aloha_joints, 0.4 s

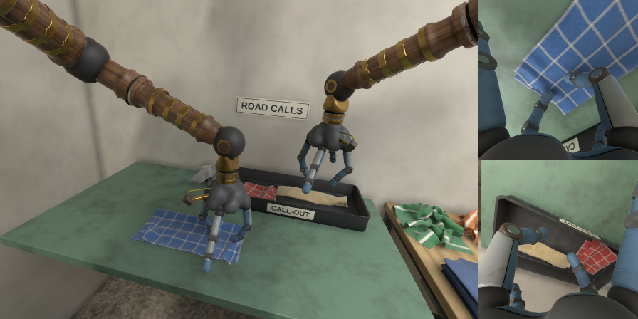R joints 45 92 -118 94 90 -61 -22, 702 -287 168, 0 1 -100, 33 95 1, 58, tips 0 -39 179, 145 0 158, 0 39 179, -146 0 158. L joints 20 69 -119 102 62 -68 3, 504 -33 25, 0 0 -100, 0 100 0, 38, tips 0 29 179, 144 0 160, 0 -28 179, -146 0 157. Torso joints 478. Base. Camera -42 -196 485, 90 22 -36, 26 -96 6
[0.347, 1.212, -2.070, 1.776, 1.079, -1.194, 0.048, 0.19, 0.000, 0.029, 0.179, 0.144, 0.000, 0.160, 0.000, -0.028, 0.179, -0.146, 0.000, 0.157, 0.783, 1.606, -2.066, 1.640, 1.569, -1.065, -0.388, 0.30, 0.000, -0.039, 0.179, 0.145, 0.000, 0.158, 0.000, 0.039, 0.179, -0.146, 0.000, 0.158, 0.478, 0.000, 0.000, 0.000]

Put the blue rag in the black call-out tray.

[0.348, 1.211, -2.072, 1.774, 1.077, -1.191, 0.046, 0.19, 0.000, 0.029, 0.179, 0.146, 0.000, 0.157, 0.000, -0.029, 0.179, -0.146, 0.000, 0.157, 0.792, 1.605, -2.066, 1.640, 1.569, -1.068, -0.387, 0.29, 0.000, -0.038, 0.179, 0.146, 0.000, 0.158, 0.000, 0.038, 0.179, -0.146, 0.000, 0.157, 0.478, 0.000, 0.000, 0.000]
